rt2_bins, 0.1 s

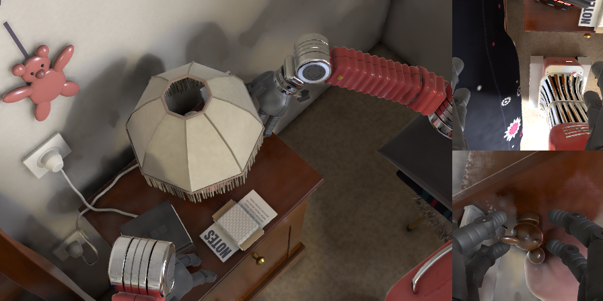R 751 -100 701, 30 56 -77, -88 48 0, 41, tips 18 -29 147, 18 28 147, -18 29 147, -18 -29 147. L 522 268 909, 0 0 -100, 0 -100 0, 126, tips 18 74 147, 18 -74 147, -18 -74 147, -18 74 147. Camera 275 285 1941, 33 -23 -91, -69 -72 -6

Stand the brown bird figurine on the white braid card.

0 128 129 126 128 128 128 171 128 128 128 128 128 128 128 128 128 128 128 128 128 128 128 128 128 128 0 128 128 128 128 128 128 128 128 128 128 128 128
